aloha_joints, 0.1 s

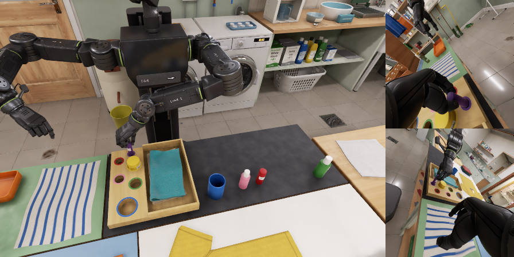R joints 76 111 -76 113 126 -67 -60, 332 -438 172, 0 0 -100, 57 82 0, 33, tips 13 8 104, 13 70 105, 6 37 62, -8 34 55, -18 33 50. L joints 95 6 -106 106 75 -39 26, 366 -165 93, -1 -1 -100, -14 99 0, 13, tips 12 -24 105, 20 -49 105, 6 -50 106, -9 -36 47, -18 -35 43. Torso joints 670. Base. Camera 974 -54 715, -71 18 -69, 23 97 2
[1.657, 0.112, -1.843, 1.847, 1.310, -0.681, 0.456, 0.16, 0.012, -0.024, 0.105, 0.020, -0.049, 0.105, 0.006, -0.050, 0.106, -0.009, -0.036, 0.047, -0.018, -0.035, 0.043, 1.322, 1.932, -1.335, 1.968, 2.197, -1.166, -1.041, 0.41, 0.013, 0.008, 0.104, 0.013, 0.070, 0.105, 0.006, 0.037, 0.062, -0.008, 0.034, 0.055, -0.018, 0.033, 0.050, 0.670, 0.000, 0.000, 0.000]

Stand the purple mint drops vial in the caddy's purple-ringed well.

[1.638, 0.109, -1.856, 1.840, 1.282, -0.672, 0.463, 0.00, 0.013, -0.038, 0.101, 0.019, -0.045, 0.104, 0.005, -0.041, 0.102, -0.009, -0.036, 0.046, -0.018, -0.035, 0.043, 1.322, 1.932, -1.335, 1.968, 2.197, -1.166, -1.041, 0.41, 0.013, 0.008, 0.104, 0.013, 0.071, 0.105, 0.006, 0.037, 0.063, -0.009, 0.034, 0.055, -0.018, 0.033, 0.050, 0.670, 0.000, 0.000, 0.000]
